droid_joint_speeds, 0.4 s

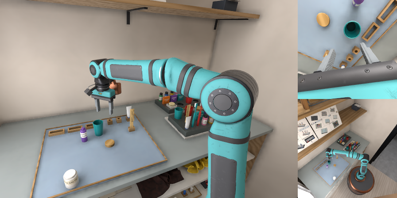R joints -26 6 93 0 82 71, 652 288 144, 0 -1 -100, 71 71 -1, 67. Camera -88 405 557, 81 -41 -42, -43 -90 5

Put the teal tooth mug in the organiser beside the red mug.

[-0.08, 0.03, 0.02, 0.00, -0.06, 0.08, 0.39]
